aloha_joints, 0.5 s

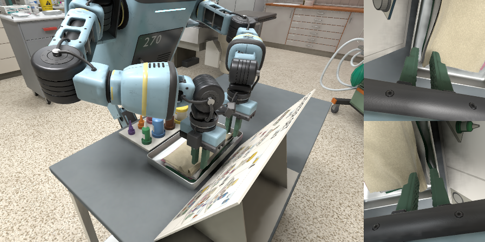R joints 93 50 -79 96 74 -84 -44, 517 -294 57, 1 -1 -100, 100 -1 1, 18. L joints 104 -10 -97 56 83 -80 -23, 520 -105 59, 0 0 -100, -100 1 0, 18. Torso joints 411. Base. Camera 742 -677 472, -51 67 -54, 79 62 3
[1.823, -0.183, -1.687, 0.973, 1.444, -1.396, -0.404, 0.17, 1.618, 0.872, -1.385, 1.676, 1.284, -1.475, -0.764, 0.16, 0.411, 0.000, 0.000, 0.000]

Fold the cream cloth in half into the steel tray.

[1.920, -0.151, -1.648, 1.069, 1.503, -1.468, -0.357, 0.37, 1.690, 0.907, -1.334, 1.751, 1.349, -1.582, -0.745, 0.38, 0.412, 0.000, 0.000, 0.000]
